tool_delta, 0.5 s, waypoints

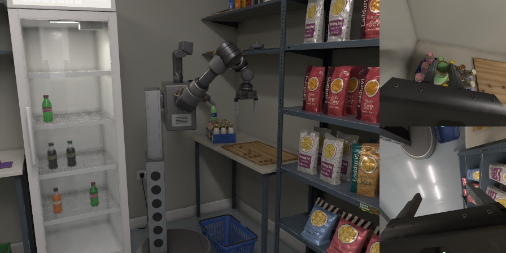R 310 296 1873, -1 100 0, 91 1 42, 110. L 203 385 2948, 75 61 25, 32 0 -95, 29. Base. Camera 1499, 0 20 98, 100 2 0

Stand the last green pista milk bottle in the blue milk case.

R499500500500500500500 L448481527501500500490 B500500500
